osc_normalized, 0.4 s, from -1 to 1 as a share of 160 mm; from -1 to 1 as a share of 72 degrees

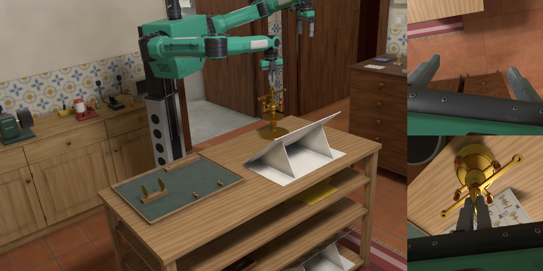R 566 94 292, 0 0 -100, 76 65 0, 6. L 623 421 483, 0 0 -100, -77 64 0, 110. Base. Camera 1443 -1739 902, -54 74 -40, 83 55 -10

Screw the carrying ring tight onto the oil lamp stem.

[0.005, -0.003, -0.002, 0.001, -0.002, -0.622, 1.00, 0.000, 0.000, 0.000, 0.000, 0.000, 0.000, -1.00, 0.000, 0.000, 0.000]
